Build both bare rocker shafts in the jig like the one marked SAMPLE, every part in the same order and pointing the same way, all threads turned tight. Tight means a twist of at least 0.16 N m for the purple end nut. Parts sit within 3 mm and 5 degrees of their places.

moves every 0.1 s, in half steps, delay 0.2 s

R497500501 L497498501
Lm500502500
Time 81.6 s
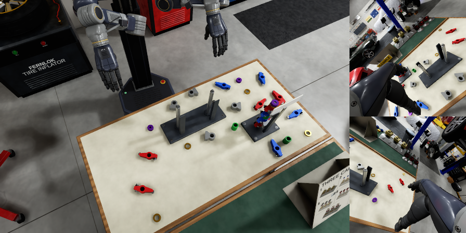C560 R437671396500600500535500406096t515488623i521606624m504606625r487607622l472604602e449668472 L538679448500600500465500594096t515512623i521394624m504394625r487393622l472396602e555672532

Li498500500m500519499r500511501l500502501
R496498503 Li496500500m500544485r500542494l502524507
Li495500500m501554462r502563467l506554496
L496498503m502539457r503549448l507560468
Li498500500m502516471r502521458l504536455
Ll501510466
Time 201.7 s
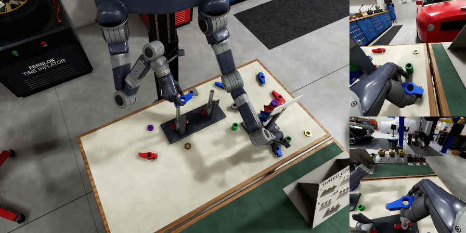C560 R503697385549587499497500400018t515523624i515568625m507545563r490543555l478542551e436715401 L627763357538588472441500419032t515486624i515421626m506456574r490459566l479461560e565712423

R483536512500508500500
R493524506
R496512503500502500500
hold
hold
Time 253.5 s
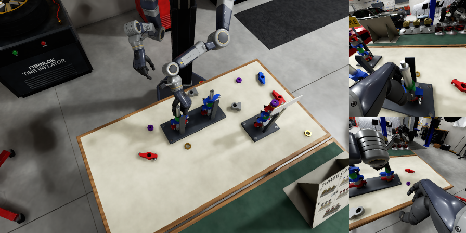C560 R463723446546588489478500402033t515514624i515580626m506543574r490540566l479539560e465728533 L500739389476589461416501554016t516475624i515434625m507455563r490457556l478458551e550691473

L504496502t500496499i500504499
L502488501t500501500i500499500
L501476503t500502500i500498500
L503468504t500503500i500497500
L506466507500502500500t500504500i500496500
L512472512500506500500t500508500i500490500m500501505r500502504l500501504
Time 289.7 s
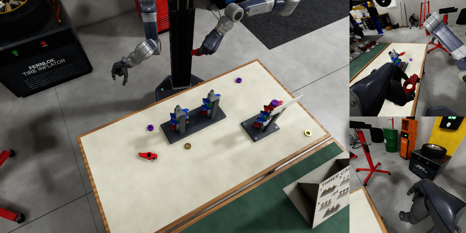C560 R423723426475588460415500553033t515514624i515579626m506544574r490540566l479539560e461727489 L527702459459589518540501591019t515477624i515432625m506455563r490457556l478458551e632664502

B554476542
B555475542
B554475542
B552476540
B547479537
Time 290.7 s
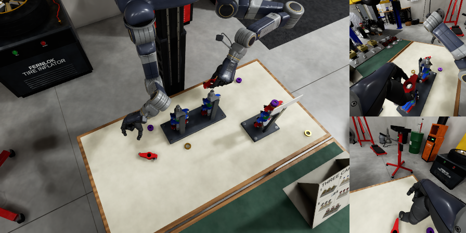C560 R449723350487588455404500528033t515514624i515579626m506544574r490540566l479539560e468727425 L541703410456590506514500599018t515477624i515432625m506455563r490457556l478458551e629664482

hold
hold
hold
hold
Lt500482496
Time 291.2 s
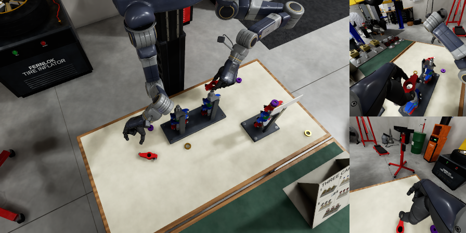C560 R450723349487588455404500527033t515514624i515579626m506544574r490540566l479539560e469727423 L541702410456590505513500599018t515477624i515432625m506455563r490457556l478458551e629664482

hold
hold
hold
hold
L499508506
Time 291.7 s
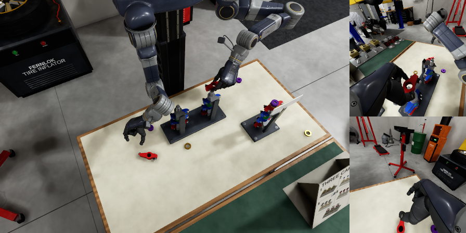C560 R450723348487588455404500527033t515514624i515579626m506544574r490540566l479539560e469727423 L541703409456590506513500599018t513477624i515432625m506455563r490457556l478458551e629664481

L498520508499500497500
L498532510
L498538510499498497500
L499538506
L498532504501500498500
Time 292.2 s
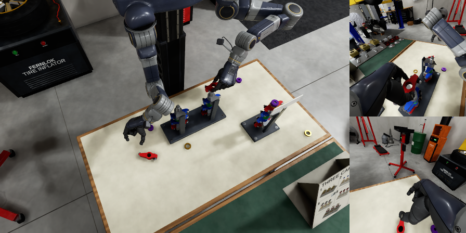C560 R450723348487588455404500527033t515514624i515579626m506544574r490540566l479539560e469727423 L541707410457590505513500599018t513477624i515432625m506455563r490457556l478458551e629667483

L500530500501502498500
L498530499500504500500t503482495e497510501
L499528502e498508504
L499522502500502500500
L499512502
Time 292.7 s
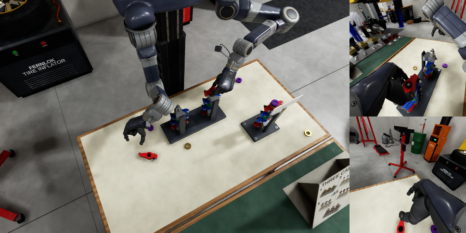C560 R450723348488588455404500527033t515514624i515579626m506544574r490540566l479539560e469727423 L541717411458590506514500599018t514476624i515432625m506455563r490457556l478458551e628673484

hold
hold
R500504500503494499500 Lt501487497i502513497
R502510496507486499500 L499496502t501496499i501504499
R503520493512476497500 L499488502t500501500i500499500
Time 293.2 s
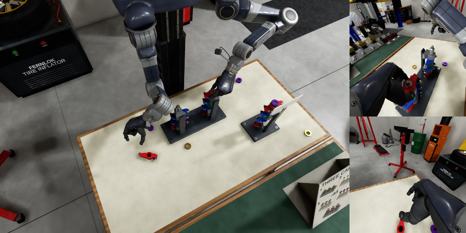C560 R450723348488588455404500527033t515514624i515579626m506544574r490540566l479539560e469727423 L541720411458590506515500599018t514476624i515432625m506455563r490457556l478458551e628674485

R507528490517466497500 L499478502t500502500i500498500
R510536489522458500500 L501468503t500503500i500497500
R510540487524452500500 L507464503500498500500t500504500i500496500
R515540487524452500500 L528470502500490500500t500507500i500492500m500501505r500500503l501502502
R517538488522456504500 L552476502500482500500m500502507r500501504l500501503e506476554
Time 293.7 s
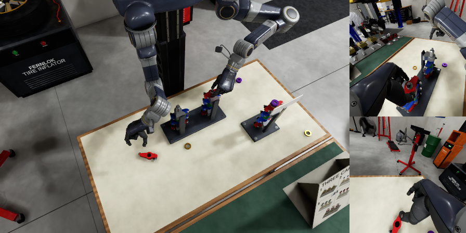C560 R453731345500595468400499497033t515514624i515579626m506544574r490540566l479539560e467728426 L542715411458590506514500599023t514479624i515428625m506455563r490457556l478458551e628670485

R517538492518458504500 L580480505500474500500t501504500m500502508r500502507l500502505e502470580
R517540497512458503500 L602482504500468500500m500500506l500500504
R514546504505458503500 L614484503499464502500m500500504r500499503l501500502
R509550509500458500500 L618488503498464499500r500500502l501500502
R508554511496456498500 L622494500500464500500r500500502e477486571
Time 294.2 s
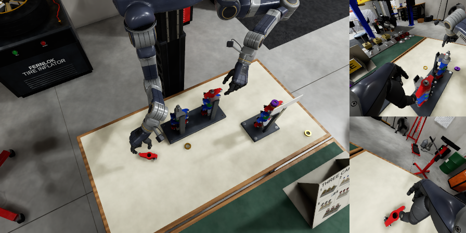C560 R458741344506599486408500460033t515514624i515579626m506544574r490540566l479539560e465728430 L559709411457590498495500600032t515486624i515421625m506457572r490459563l478460556e628664501

R507556512496456498500 L622500496500462500500r500501502l500500502e481488555
R508554511496462498500 L622506494500462500500e482502542
R505548509497472496500 L621510493500464500500l500500501e486508529
R502538505499484497500 L620512490500464500500e492508516
R501526503500492500500 L620514486498464499500l501501501e498504504
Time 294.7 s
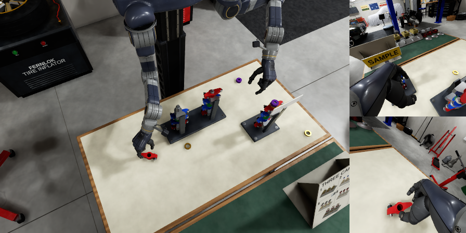C560 R461757346512599489433500425033t515514624i515579626m506544574r490540566l479539560e460728448 L596708410460590481458500591032t515486624i515421625m506457574r490459566l478460559e621663521

R499514502 L619516483498464499500
L616518480500464500500
R497500501498500499500 L613522476500464500500
L610528473501464498500e515514459
L605540466499462497500e516518452
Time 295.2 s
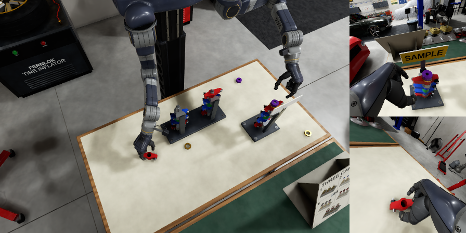C560 R461762347513599489438500422033t515514624i515579626m506544574r490540566l479539560e460728450 L630713405468589469430500571032t515486624i515421625m506457574r490460566l479461560e622666518

L594554460498460499500e515528441
L583566455498460499500
L573576453498460499500
L563584450498462499500
L556588451501462498500e492554410
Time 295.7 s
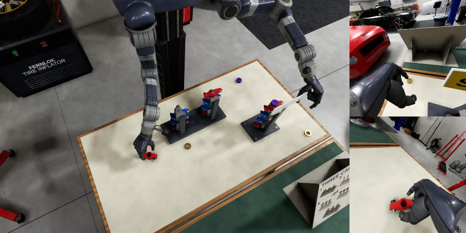C560 R461762347514598489438500422033t515514624i515579626m506544574r490540566l479539560e460728450 L658728395481589459409500542032t515486624i515421625m506457574r490460566l479461560e626676502

L548582454501464498500e487544410
L540572457499470497500e483536414
L531556466499476497500e481528427
L523540475498482499500e486514440
L512524484498488499500e489508457
